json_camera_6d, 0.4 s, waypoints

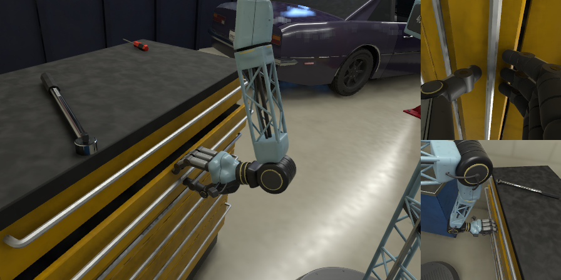R -70 100 949, -85 6 52, -26 -91 -32, 29, tips 0 -27 175, 30 25 178, 0 25 178, -30 25 178. Camera 1441, 8 -87 -49
{"arm": {"position": [-0.070, 0.100, 0.949], "rotation": [-0.454, 0.407, -0.792, -0.257, -0.911, -0.321], "gripper": 0.029, "thumb": [0.000, -0.027, 0.175], "index": [0.030, 0.025, 0.178], "middle": [0.000, 0.025, 0.178], "ring": [-0.030, 0.025, 0.178]}}

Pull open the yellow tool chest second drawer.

{"arm": {"position": [-0.071, 0.099, 0.950], "rotation": [-0.454, 0.407, -0.792, -0.257, -0.912, -0.321], "gripper": 0.019, "thumb": [0.000, -0.022, 0.175], "index": [0.030, 0.019, 0.178], "middle": [0.000, 0.019, 0.178], "ring": [-0.030, 0.019, 0.178]}}
